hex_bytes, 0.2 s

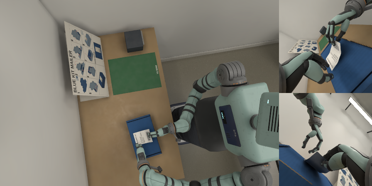R 81 1096 -76, -80 56 -21, -56 -82 -7, 0, tips 13 40 102, 18 46 105, 3 48 104. L 19 1093 -156, -13 99 6, 27 9 -96, 20, tips 13 -23 104, 18 -55 105, 4 -56 106. Base. Camera 1209, 2 99 16, 100 -2 0

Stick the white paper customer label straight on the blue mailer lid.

7F478283A829802809FFF80080080080080080080080080081470B85879980880FC0A800800800800800800800800800800800800
